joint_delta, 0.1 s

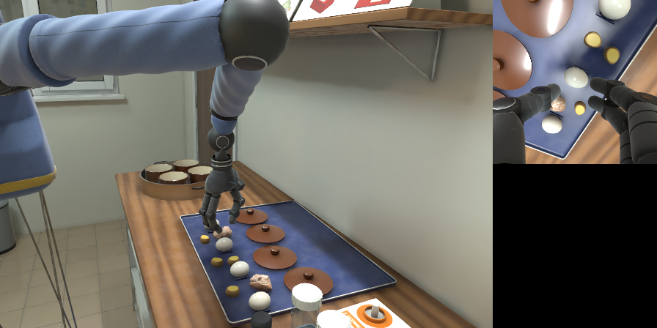R joints 108 65 -130 128 -64 -10 -32, 552 -393 103, 5 2 -100, -100 -1 -5, 41, tips 0 -33 177, 15 31 178, -15 31 178. Torso joints 794. Base. Camera -81 -1188 599, 64 71 -29, 74 -67 2

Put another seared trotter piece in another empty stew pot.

R466573554482453505421499t500500500i500499500m500500500 T497 B500500500
